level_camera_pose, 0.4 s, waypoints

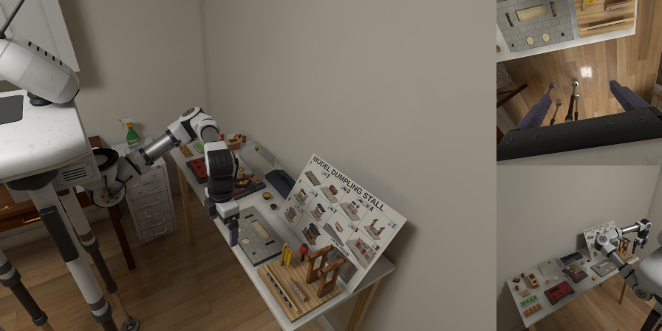R -65 611 580, 0 100 0, 53 0 -85, 110. Base. Camera 862, 1 56 83, 100 -1 0
R484653395500600500553500415110 B500500500

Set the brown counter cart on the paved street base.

B581568499
